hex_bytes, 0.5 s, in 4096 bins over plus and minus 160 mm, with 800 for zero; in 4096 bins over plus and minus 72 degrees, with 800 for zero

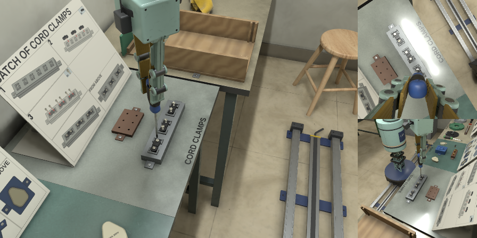R -62 505 596, 0 100 0, 54 0 -84, 32. Camera 726, 0 71 70, 100 0 0

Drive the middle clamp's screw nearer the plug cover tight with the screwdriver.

8418017D47FB7FE330FFF
